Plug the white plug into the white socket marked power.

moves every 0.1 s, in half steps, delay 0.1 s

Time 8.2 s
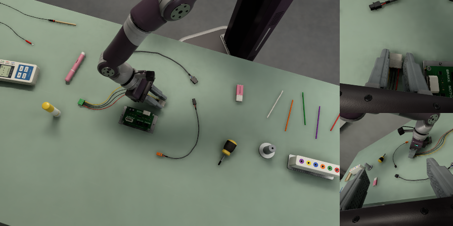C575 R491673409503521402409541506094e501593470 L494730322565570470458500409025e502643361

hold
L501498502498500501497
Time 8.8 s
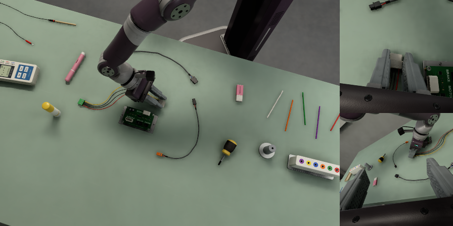C575 R491673409503521402409541506094e501593470 L494730322565570470458500409022e502643361

L503492501500502500500
L503482501501504502500
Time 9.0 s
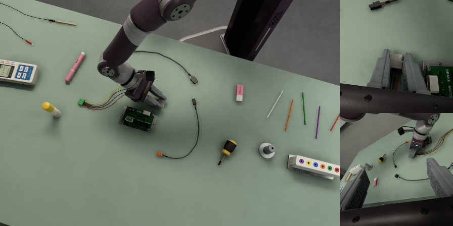C575 R491673409503521402409541506094e501593470 L494730322565570470458500409022e502643361

L500472500504506502500
L500464500504510502500
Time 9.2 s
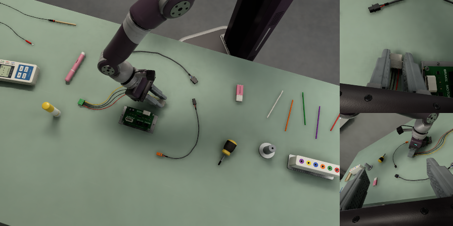C575 R491673409503521402409541506094e501593470 L494728322564570469456500410022e502640361

L495460496507516503500
L491462496508522502500
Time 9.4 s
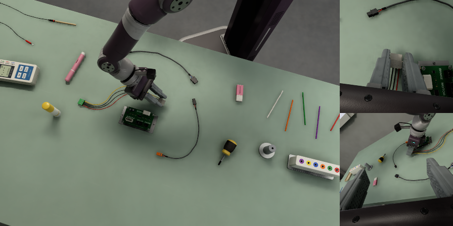C575 R491673409503521402409541506094e501593470 L494723322561572467450502414022e502631361

L487472494509526504500
L486480492512530504500
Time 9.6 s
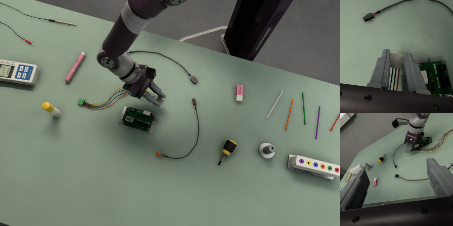C575 R491673409503521402409541506094e501593470 L492720321556574463441504419022e502626362

L483484492513532506500
L482486490513534506500
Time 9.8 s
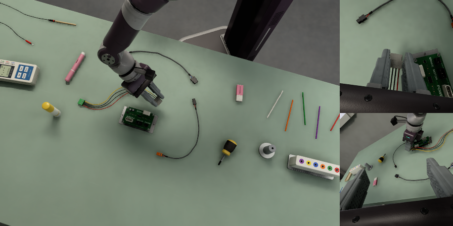C575 R491673409503521402409541506094e501593470 L491719320552576461434507425022e502624362

L480490491512534504500
L478492490510532505500
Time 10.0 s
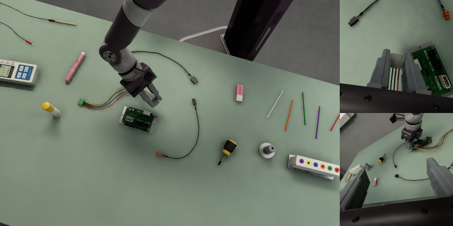C575 R491673409503521402409541506094e501593470 L488718319545579459425509435022e503620362

L478496490513532506500
L476498489513534506500
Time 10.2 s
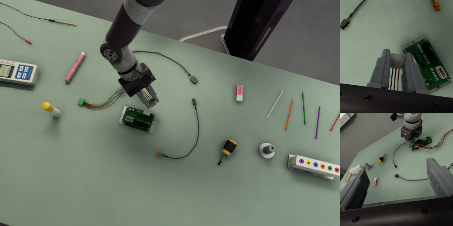C575 R491673409503521402409541506094e501593470 L485718317537583458416511448022e504617361

L475500490511534507500
L476500491511532507500
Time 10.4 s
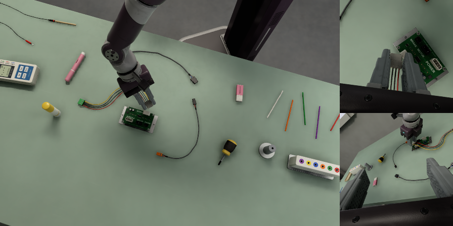C575 R491673409503521402409541506094e501593470 L482718316529586457409511460022e505615361

L476498491513532506500
L478498490513534506500
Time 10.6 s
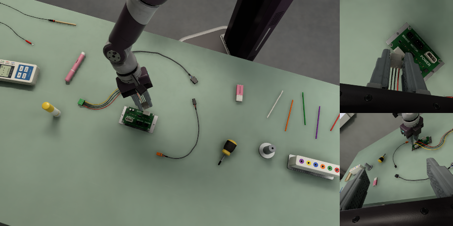C575 R491673409503521402409541506094e501593470 L479718315522588458405511471022e505613359

L478500490511534507500
L475500490511532507500
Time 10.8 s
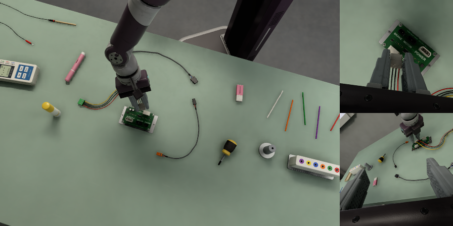C575 R491673409503521402409541506094e501593470 L477718314517590460402510481022e506612359

L476498491513532506500
L477498493513534506500
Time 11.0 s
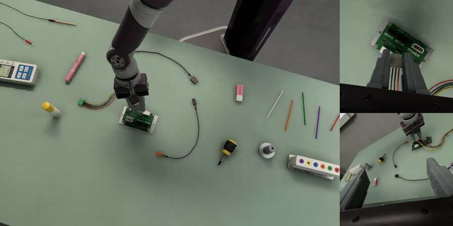C575 R491673409503521402409541506094e501593470 L474719313510592462401508494022e507612357

L476500491511534507500
L478504495511532507500
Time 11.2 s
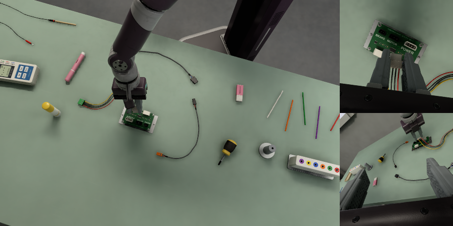C575 R491673409503521402409541506094e501593470 L472719312504594466400506507022e507611355

L481506496510528505500
L486510497509524504500
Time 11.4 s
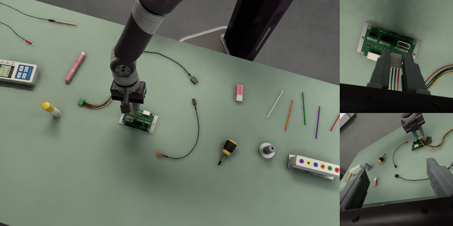C575 R491673409503521402409541506094e501593470 L469720311497596471402503521022e508611352

L492510498507516503500
L497508499504510502500
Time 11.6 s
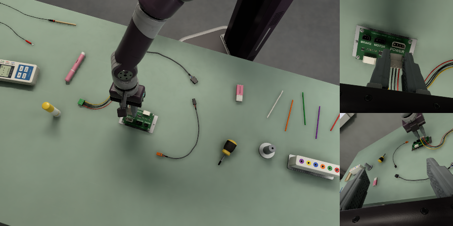C575 R491673409503521402409541506094e501593470 L467721311494596474404502528022e508612351

hold
hold
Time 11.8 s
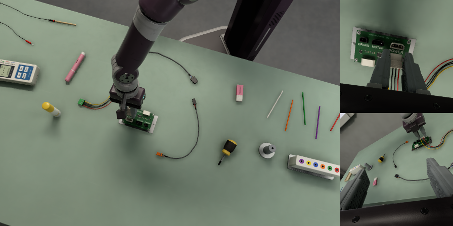C575 R491673409503521402409541506094e501593470 L467722311493597475405501530022e508612350

hold
hold
L500502500501500502496
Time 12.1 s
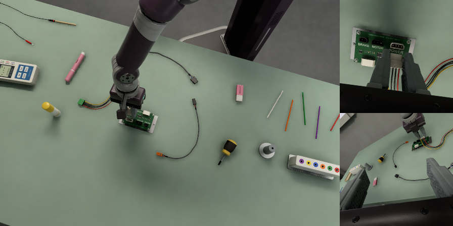C575 R491673409503521402409541506094e501593470 L467722311493597475405501530022e508612350

L501508497499502503509
L500512496
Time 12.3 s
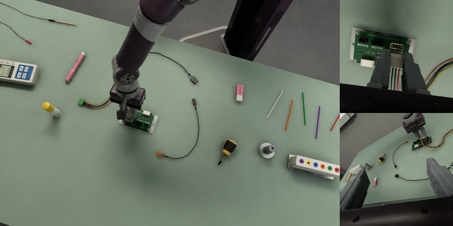C575 R491673409503521402409541506094e501593470 L467723310492597475405500530022e508613350

L500512493
L499502491498500501500
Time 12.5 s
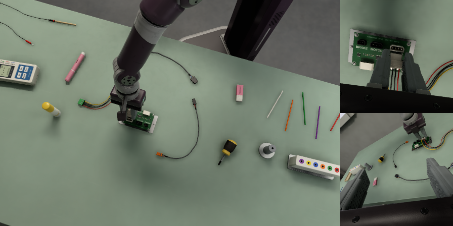C575 R491673409503521402409541506094e501593470 L467724310492597475405500531022e508614350

L497492492
L498488489497500502500
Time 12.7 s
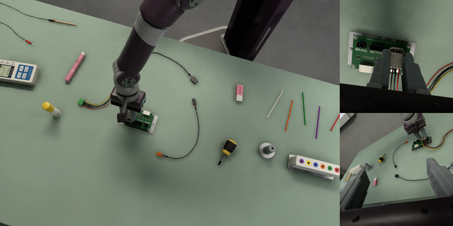C575 R491673409503521402409541506094e501593470 L467725309492596475405500531023e508615349

L497488488495500503500
L497490488494500501500
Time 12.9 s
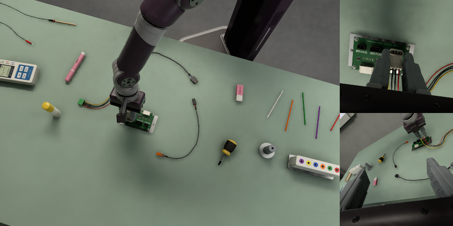C575 R491673409503521402409541506094e501593470 L466723308491596474405500531023e508614349

L497490488494500501500
L497492488
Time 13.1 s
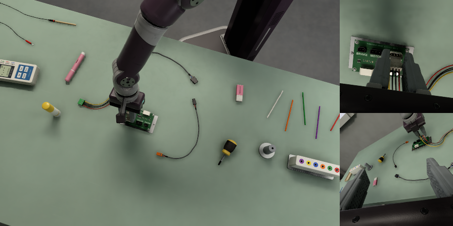C575 R491673409503521402409541506094e501593470 L466723307491596472405500531023e508614349

L498494489497500502500
hold
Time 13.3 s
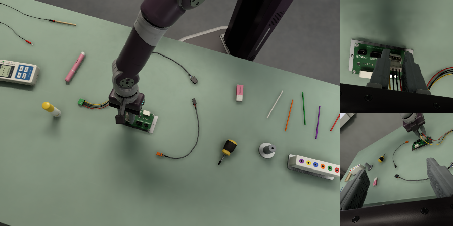C575 R491673409503521402409541506094e501593470 L466722305490595471405500531023e509614349

hold
hold
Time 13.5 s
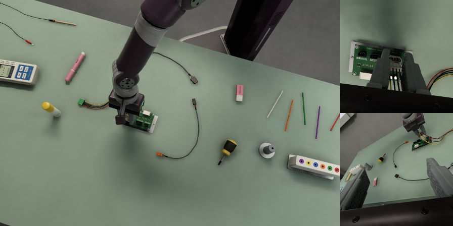C575 R491673409503521402409541506094e501593470 L466722305490595471405500531023e509614349

hold
hold
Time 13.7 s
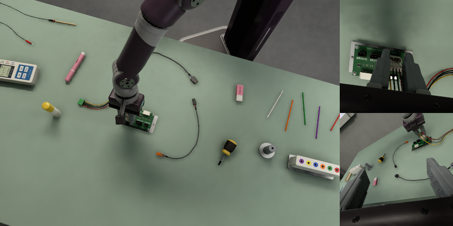C575 R491673409503521402409541506094e501593470 L466722305490595471405500531023e509614349

hold
L500498500
L499498498
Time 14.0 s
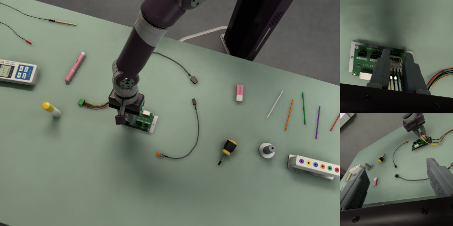C575 R491673409503521402409541506094e501593470 L466722305490595471405500531023e509614349

hold
L502498499
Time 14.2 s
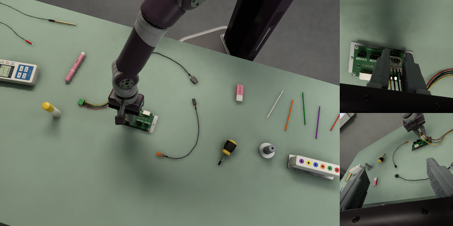C575 R491673409503521402409541506094e501593470 L465722305490595471405500531023e509615349

hold
hold
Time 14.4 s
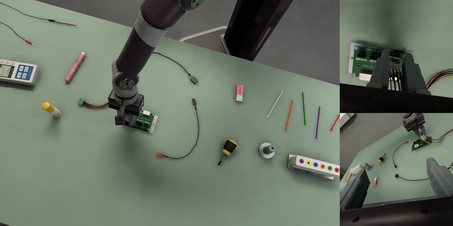C575 R491673409503521402409541506094e501593470 L465722305490595471405500531023e509615349

hold
L501494502502500499505
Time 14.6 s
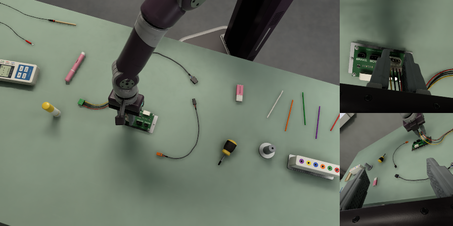C575 R491673409503521402409541506094e501593470 L466722305490595471405500531023e509615349

L501488502504500500500
L502488499506500499500
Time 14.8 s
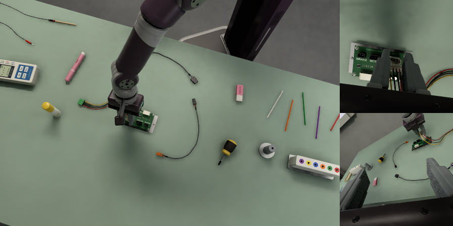C575 R491673409503521402409541506094e501593470 L465721305491596472405499531022e509614348

L500490496
L499492494502500499500
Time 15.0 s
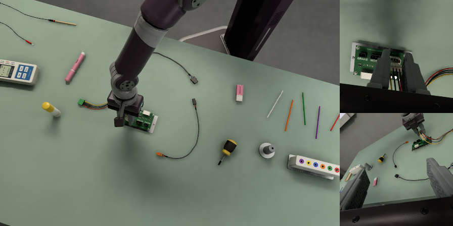C575 R491673409503521402409541506094e501593470 L465720304491596474405499531022e509614348

L501496494
hold
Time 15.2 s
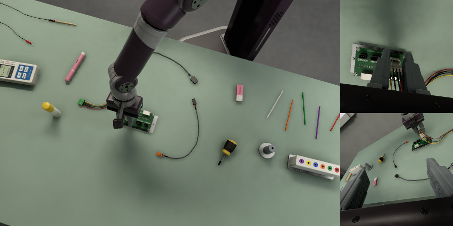C575 R491673409503521402409541506094e501593470 L465720303491596474405500531022e509614347

hold
L501496502
hold
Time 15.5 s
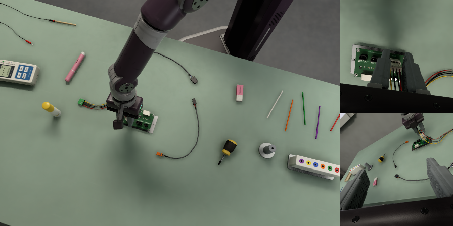C575 R491673409503521402409541506094e501593470 L465720303491596474405500531022e509614347

hold
L500500500502500499500
hold
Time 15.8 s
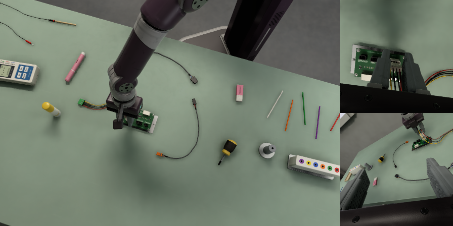C575 R491673409503521402409541506094e501593470 L465720303491596474405500531022e509614347

L502502499502500499500
L502502499
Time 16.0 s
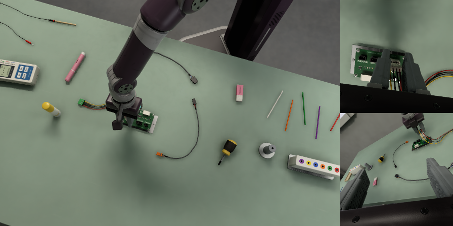C575 R491673409503521402409541506094e501593470 L465720303492597475405500531022e509615347

L500502500
L501504502
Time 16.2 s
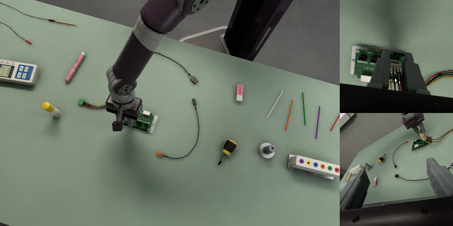C575 R491673409503521402409541506094e501593470 L465721302492597476405500530022e509616346

L502504503
L502504503
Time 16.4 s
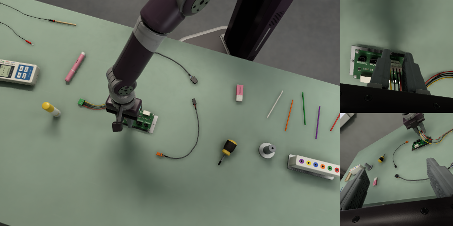C575 R491673409503521402409541506094e501593470 L465721302492597475405500531022e509616346

L501502502
hold
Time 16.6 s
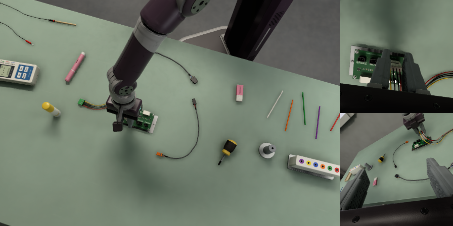C575 R491673409503521402409541506094e501593470 L465722303492597475405500531022e509617346

hold
L501502502500500500490
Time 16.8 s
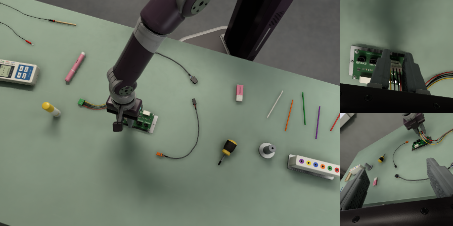C575 R491673409503521402409541506094e501593470 L465722303492597476405500531022e509617346

L502506503
L502508503
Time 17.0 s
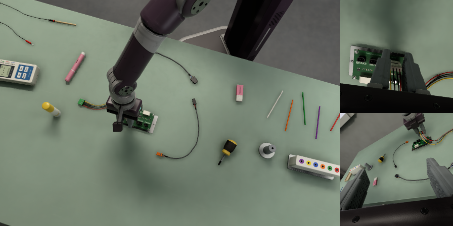C575 R491673409503521402409541506094e501593470 L465723303492597476405500531022e509617346

L503510505
L503514505
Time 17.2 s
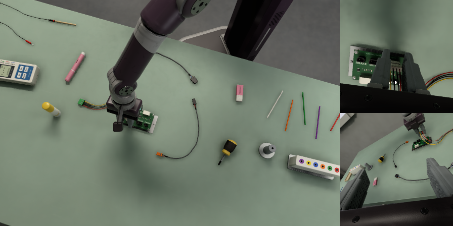C575 R491673409503521402409541506094e501593470 L465723303492597475405500531022e508618346

L503516505
L504520507
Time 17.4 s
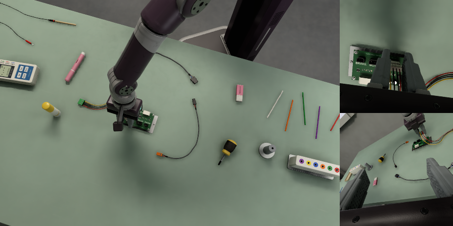C575 R491673409503521402409541506094e501593470 L465723303492596475405500531022e508618346

L504524507
hold
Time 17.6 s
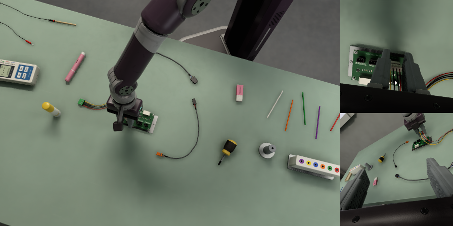C575 R491673409503521402409541506094e501593470 L465723303492596475405500531022e508618346

hold
L506524506
L506526506
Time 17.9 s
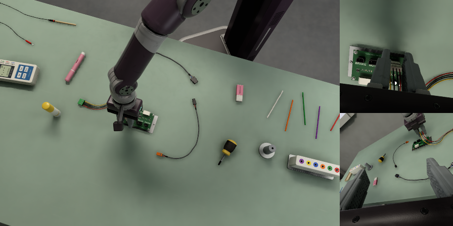C575 R491673410503521402409541506094e501593470 L465723303492596475405500531022e508619346

L506528506
L504530507
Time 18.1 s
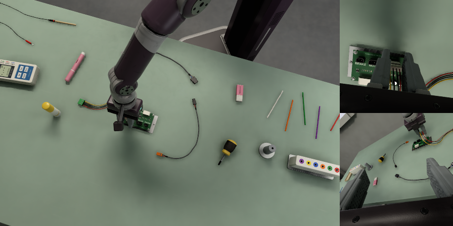C575 R491673410503521402409541506094e501593470 L465724303492596474405500531022e508619346

hold
hold
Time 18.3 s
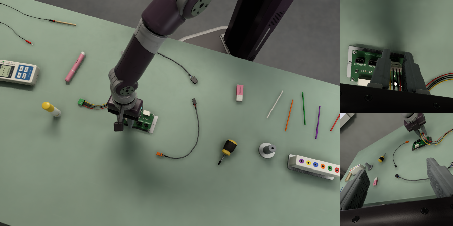C575 R491673410503521402409541506094e501593470 L465725303492596475405500531022e508620346

hold
L504518507
L503512505
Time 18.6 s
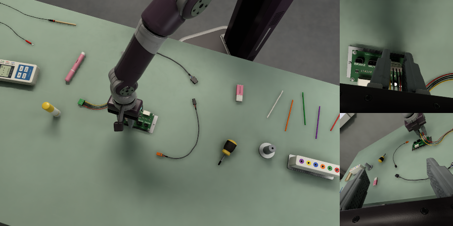C575 R491673410503521402409541506094e501593470 L465725303492596475405500531022e508620346

L503508505
L502502503
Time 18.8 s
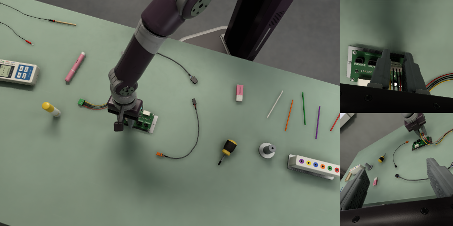C575 R491673409503521402409541506094e501593470 L465725303492596475405500531022e508619346

L502498503
L501494502
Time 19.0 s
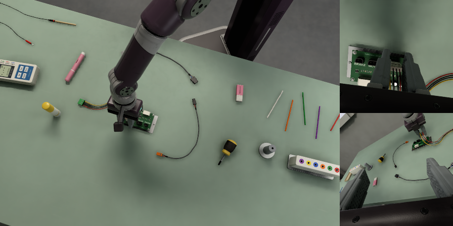C575 R491673409503521402409541506094e501593470 L465725303492597475405500531022e508619346

L501492502
hold
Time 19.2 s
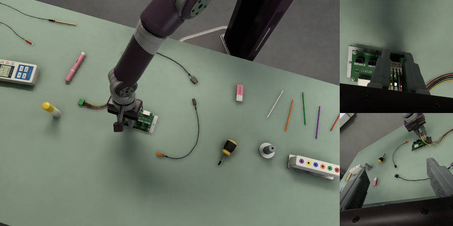C575 R491673409503521402409541506094e501593470 L465725303492597475405500531022e508619346

hold
L501494502500500500525
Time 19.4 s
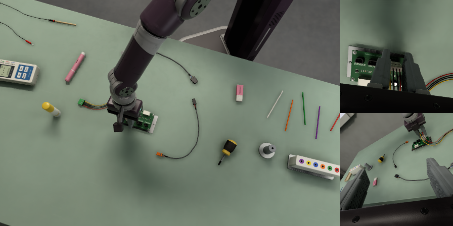C575 R491673409503521402409541506094e501593470 L465725303492597476405500531022e508619346

L501496502500500500526
L502494503
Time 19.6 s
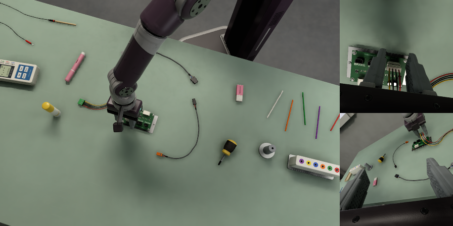C575 R491673409503521402409541506094e501593470 L465724302492597475405500531047e508619346

L503490505500500500504
L503478508
